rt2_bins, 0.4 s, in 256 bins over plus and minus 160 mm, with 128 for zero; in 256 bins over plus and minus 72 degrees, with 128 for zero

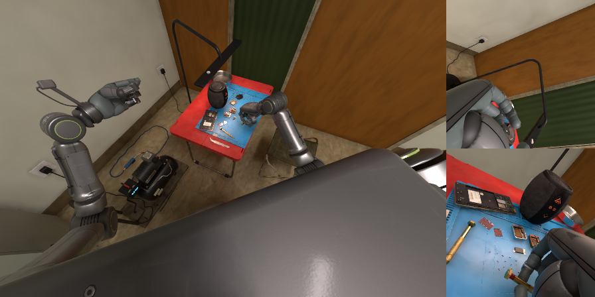R 593 -325 21, 0 0 -100, 96 28 0, 0, tips 20 44 128, 22 64 129, 8 54 74, -12 51 66, -26 49 61. L 631 82 349, 10 -99 12, -93 -5 37, 12, tips 21 -35 128, 21 -77 129, 8 -52 88, -12 -48 79, -26 -46 71. Camera 118 -23 654, 49 -17 -85, -33 -94 0

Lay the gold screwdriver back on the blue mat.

0 128 128 121 128 128 128 255 128 128 128 128 128 128 128 128 128 128 128 128 128 128 128 128 128 128 128 128 128 228 128 128 128 128 128 128 128 128 128 128 128 128 128 128 128
